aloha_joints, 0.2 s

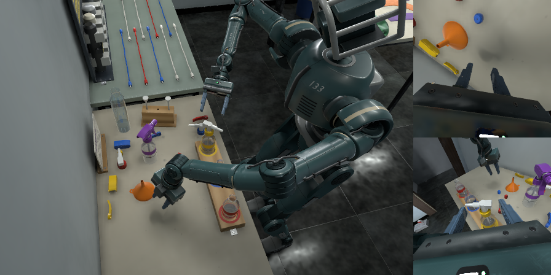R joints 105 78 -135 135 -11 1 81, 379 -135 220, 46 80 -38, 87 -50 -1, 72. L joints 92 19 -119 64 -87 51 78, 635 132 106, 31 -5 -95, -47 86 -20, 42. Torso joints 400. Base. Camera 660 657 1087, -20 -60 -78, -96 27 4
[1.614, 0.323, -2.069, 1.112, -1.525, 0.899, 1.360, 0.38, 1.840, 1.361, -2.348, 2.355, -0.183, 0.012, 1.418, 0.66, 0.400, 0.000, 0.000, 0.000]

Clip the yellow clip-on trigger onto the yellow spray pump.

[1.562, 0.356, -2.071, 1.063, -1.548, 0.824, 1.769, 0.38, 1.840, 1.361, -2.348, 2.355, -0.184, 0.012, 1.418, 0.66, 0.400, 0.000, 0.000, 0.000]
